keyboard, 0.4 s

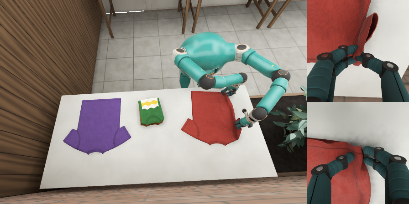R 559 1146 611, -8 100 -1, 100 8 5, 16, tips 0 -15 143, 12 18 145, -12 18 145. L 567 1072 312, -1 100 -2, 100 1 4, 0, tips 0 3 141, 12 -7 144, -12 -7 144. Base. Camera 1963, -3 90 43, 100 4 0

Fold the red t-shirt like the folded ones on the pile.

R> a5 x16 thumb 0 7 -2 index 0 -7 -1 middle 0 -8 -2
